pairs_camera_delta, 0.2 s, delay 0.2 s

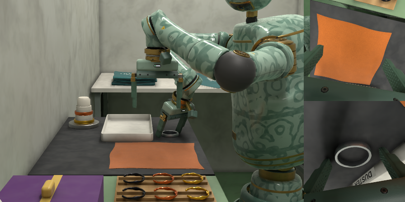R 61 108 1566, -29 83 47, -75 11 -66, 88. L 13 7 1220, -1 98 18, -100 -1 -2, 110. Base. Camera 1207, 1 -98 -18

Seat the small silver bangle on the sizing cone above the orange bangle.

R: position x=+0 y=+1 z=+0 rotation rx=-0.3 ry=+0.0 rz=-0.1 grip=-47 | L: position x=+0 y=+0 z=+0 | base forward=+0 left=+0 turn_left=+0.0
